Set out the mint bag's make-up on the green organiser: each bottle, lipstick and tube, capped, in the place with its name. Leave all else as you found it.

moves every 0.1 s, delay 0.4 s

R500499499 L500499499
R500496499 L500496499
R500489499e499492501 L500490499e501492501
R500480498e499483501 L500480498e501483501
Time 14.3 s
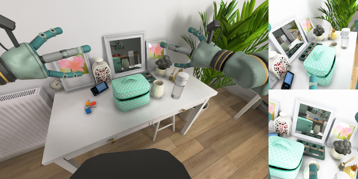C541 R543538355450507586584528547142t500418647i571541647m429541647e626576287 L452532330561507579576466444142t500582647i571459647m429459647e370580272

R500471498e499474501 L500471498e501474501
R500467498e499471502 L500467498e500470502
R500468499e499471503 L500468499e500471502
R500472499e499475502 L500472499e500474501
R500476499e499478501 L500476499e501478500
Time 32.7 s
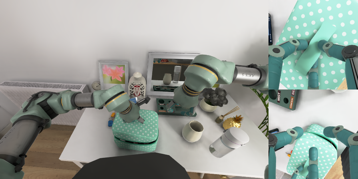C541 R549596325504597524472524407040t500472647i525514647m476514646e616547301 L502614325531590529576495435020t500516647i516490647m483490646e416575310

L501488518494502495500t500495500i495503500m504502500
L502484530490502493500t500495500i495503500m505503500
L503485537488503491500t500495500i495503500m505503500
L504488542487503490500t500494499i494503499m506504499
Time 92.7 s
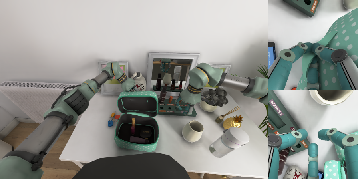C541 R567619338501600501411501454023t500479647i517510646m483510646e623557294 L507620368562576483561439449000t500505648i505496648m491493649e440576314

R432498504500502501500
R432498509500502501500
R432498511
R433498512500502500500
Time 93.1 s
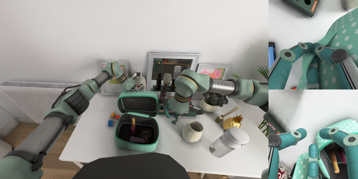C541 R547619327500600500410501457026t500478647i518510647m482510646e613560304 L508620369562576483561439449000t500505648i505496648m491493649e440576314

R434499512
R443505510
R453512508
R471518505500501501500
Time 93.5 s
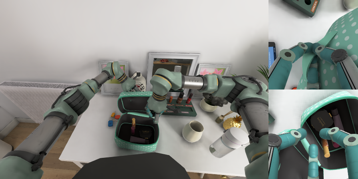C541 R524618330500600500409500459026t500478647i518510647m482510646e592562317 L508620368562576483561439449000t500505648i505496648m491493649e441576314

R485520502
R496515500
hold
hold
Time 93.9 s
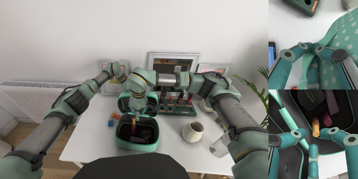C541 R501621334501600500408500460026t500478647i518510647m482510646e570565325 L508620368562576483560439449000t500505648i505496648m491493649e441576314

R500499499501500500500
hold
hold
hold
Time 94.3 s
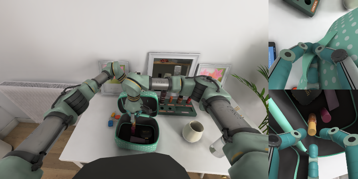C541 R499626335500600499408499461026t500478647i518510647m482510646e568568324 L508620368562576483561439449000t500505648i505496648m491493649e441576314

hold
hold
hold
R501499499
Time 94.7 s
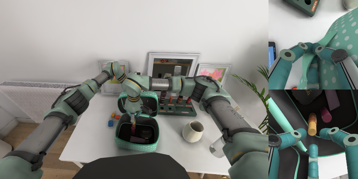C541 R499626335500600500408500461026t500478647i518510647m482510646e568568324 L508620368562576483560439449000t500505648i505496648m491493649e441576314

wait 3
R499506500
R499513500
R499518500
R500517500500499500500
R500515500
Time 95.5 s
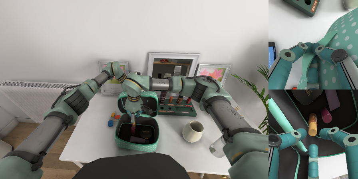C541 R499626335500600500408500461026t500478647i518510647m482510646e569568324 L508620368562576483560439449000t500505648i505496648m491493649e441576314

R500513499
R500508499
hold
R500500499
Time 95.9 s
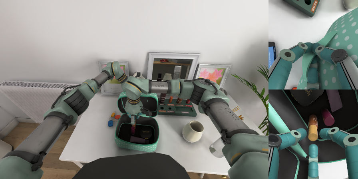C541 R499632335500600500408500461026t500478647i518510647m482510646e568571324 L508620368562576483560439449000t500505648i505496648m491493649e441576314

Rt500505499i496498500m503498500
Rt500506499m504498500
Rt500506500i496498500m504498500
Rt500504500i496497500m504498500
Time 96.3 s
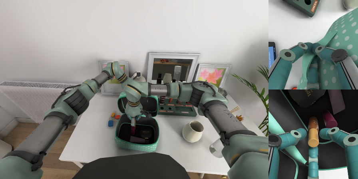C541 R499635335500600500408500460026t500478647i518510647m482510646e568573323 L508620368562576483560439449000t500505648i505496648m491493649e441576314

Rt500504500i496497500m504498500
Rt500501500i499499500m501499500
Rt500506497i492496495m508495495
Rt500512493i484491490m515491490
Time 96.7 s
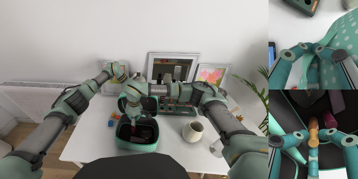C541 R499636335500600500408500460018t500484646i515509647m485509646e568574323 L508620368562576483560439449000t500505648i505496648m491493649e441576314

Rt500516491i480489486m520489487
hold
Ri481489488m518490489
hold
R499497499
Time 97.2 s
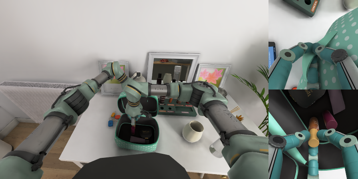C541 R499636335500600500408500460013t500486646i513508646m487507646e568574323 L508620368562576483560439449000t500505648i505496648m491493649e441576314

R499488499
R500476499
R500464499
R500457499
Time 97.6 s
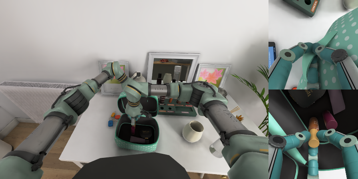C541 R499636335500600500408500460012t500487646i513508646m487507646e568574323 L508620368562576483560439449000t500505648i505496648m491493649e441576314

R500454498
R500453498
R504454498
R508455498
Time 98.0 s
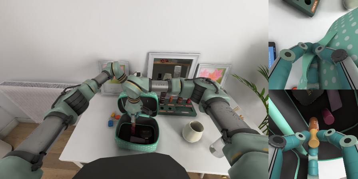C541 R499627335500600500408500460012t500487646i513508646m487507646e569569324 L508620368562576483560439449000t500505648i505496648m491493649e441576314

R518459495
R528464492
R542474489i481488488m519491489
R554484487
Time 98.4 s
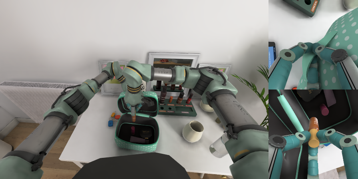C541 R500611335500600500408500460012t500487646i513508646m487507646e569559325 L508620368562576483560439449000t500505648i505496648m491493649e441576314

R561494486500499499500
R564498489
R563501498
R560502510499499500500
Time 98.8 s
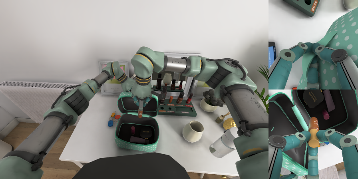C541 R511600333500600500408500460012t500487646i513507646m487507646e577550323 L508620368562576483560439449000t500505648i505496648m491493649e441576314

R551502527
R540502542
R527502554500499499500
R517502560
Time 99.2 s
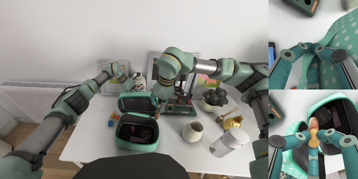C541 R533599330500600501409500459012t500487646i513507646m488507645e598549314 L508620368562576483561439449000t500505648i505496648m491493649e440576314

R510504560
R507508556
R504514545
R503518534
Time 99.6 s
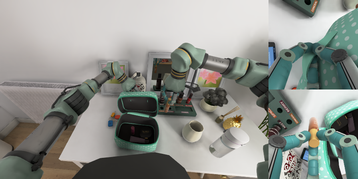C541 R547601346500600499409499458012t500487646i513507646m488507645e607548308 L508620369562576483561439449000t500505648i505496648m491493649e440576314

R501522523501499500500
R501524516
R499526509
R499526505
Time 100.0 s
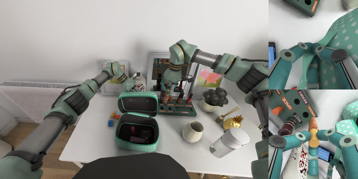C541 R550605364500600499409499458012t500487646i513507646m488507645e600548313 L508620368562576483561439449000t500505648i505496648m491493649e440576314

R499527502
R499527501
R499525499
R499521499501500500500
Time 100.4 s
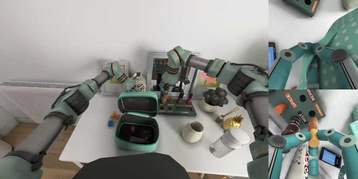C541 R551614371500600499410499457012t500487646i513507646m488507645e596553316 L508620368562576483561439449000t500505648i505496648m491493649e440576314

R499513498
hold
hold
hold
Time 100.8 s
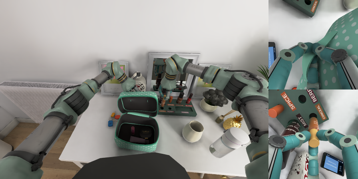C541 R551624371500600499410500457012t500487646i513507646m488507645e595559316 L508620368562576483561439449000t500505648i505496648m491493649e440576314

hold
hold
R499498499
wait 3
R499499499500500499500
R499502499499500499500
R499504499499500498500
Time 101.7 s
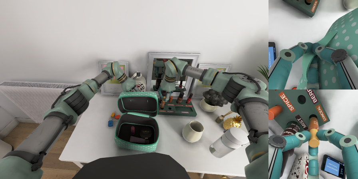C541 R551626371500600500410500457012t500487646i513507646m488507645e595561316 L508620368562576483561439449000t500505648i505496648m491493649e440576314

R500505499
R500505499499500499500
R500506499
R499506499
R499506499
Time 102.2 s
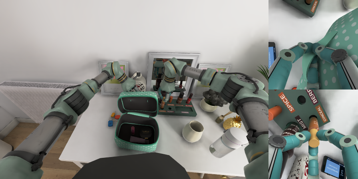C541 R550628371501600499410501457012t500487646i513507646m488507645e594562316 L508620368562576483561439449000t500505648i505496648m491493649e440576314

R499505499i480489487m518492489
R499505498
R499505498
R499505498
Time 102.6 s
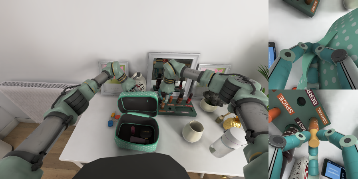C541 R551630371501600498410500457012t500487646i513507646m488507645e593563317 L508620368562576483561439449000t500505648i505496648m491493649e440576314

R499505499
R499505499
R499505499
R499504499
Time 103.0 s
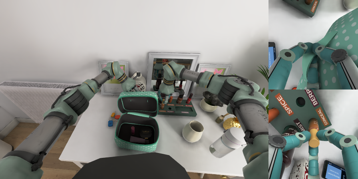C541 R551633371501600498410501457012t500487646i513507646m488508645e593564317 L508620368562576483561439449000t500505648i505496648m491493649e440576314

hold
R500498498
hold
hold
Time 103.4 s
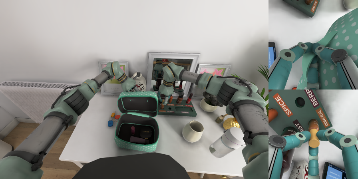C541 R551635372501600498410500457012t500487646i513507646m488508645e593566317 L508620368562576483561439449000t500505648i505496648m491493649e440576314

R499498499
hold
hold
Rt500507497i489494495m509495496
